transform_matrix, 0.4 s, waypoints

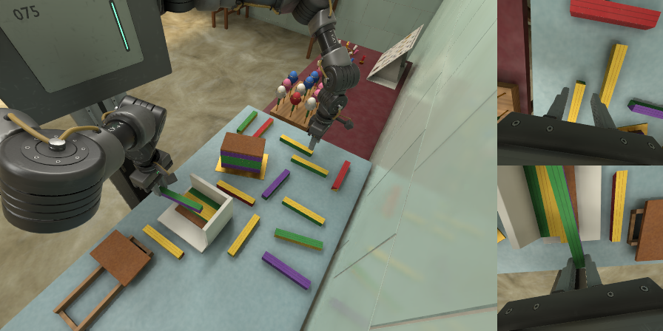R 268 -10 114, -1 -1 -100, 37 -93 0, 18. L 447 548 71, 0 0 -100, 17 -99 0, 42. Base. Camera 708 -108 741, -41 45 -79, 69 72 5
right matrix: 0.930 0.367 -0.008 0.268 0.367 -0.930 -0.005 -0.010 -0.009 0.002 -1.000 0.114; gripper: 0.018
left matrix: 0.986 0.168 -0.002 0.447 0.168 -0.986 0.002 0.548 -0.002 -0.002 -1.000 0.071; gripper: 0.042
base: 0.000 0.000 0.000

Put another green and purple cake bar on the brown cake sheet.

right matrix: 0.975 0.221 -0.002 0.267 0.221 -0.975 -0.001 -0.007 -0.002 0.000 -1.000 0.077; gripper: 0.015
left matrix: 0.986 0.168 -0.002 0.446 0.168 -0.986 0.002 0.548 -0.001 -0.002 -1.000 0.072
